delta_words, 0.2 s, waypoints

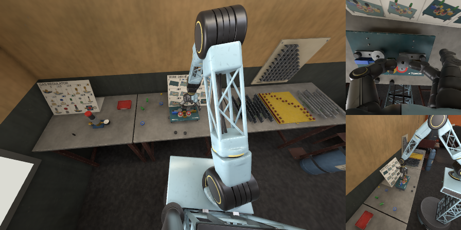R 138 809 632, 0 100 0, 100 0 10, 27, tips 0 -27 159, 30 99 175, 0 23 161, -30 95 176. Base. Camera 1770, 0 83 56, 100 0 0

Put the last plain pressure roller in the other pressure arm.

R left 2 down 3 tipright 1 close 15t500508496i500500500m500488494r500500500 B500500500
